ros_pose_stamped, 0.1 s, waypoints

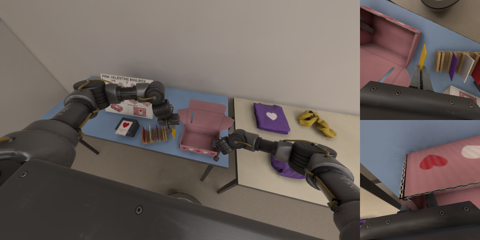R 542 -143 23, 47 0 -88, -1 100 0, 24. L 517 153 170, 21 -15 -97, -14 97 -18, 3. Base. Camera 123 17 773, 60 14 -79, 23 -97 0
right_pose: {position: {x: 0.5423, y: -0.1429, z: 0.0231}, orientation: {x: -0.003, y: 0.970, z: 0.000, w: 0.243}}
right_gripper: {position: 0.0241}
left_pose: {position: {x: 0.5167, y: 0.1530, z: 0.1704}, orientation: {x: -0.080, y: 0.988, z: -0.082, w: 0.100}}
left_gripper: {position: 0.0030}
base: {forward: 0.0000, left: 0.0000, turn_left: 0.000}

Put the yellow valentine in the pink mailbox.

right_pose: {position: {x: 0.5428, y: -0.1429, z: 0.0225}, orientation: {x: -0.003, y: 0.969, z: -0.001, w: 0.246}}
left_pose: {position: {x: 0.5149, y: 0.0683, z: 0.1671}, orientation: {x: 0.048, y: 0.974, z: -0.176, w: 0.131}}
left_gripper: {position: 0.0000}
base: {forward: 0.0001, left: 0.0000, turn_left: 0.000}
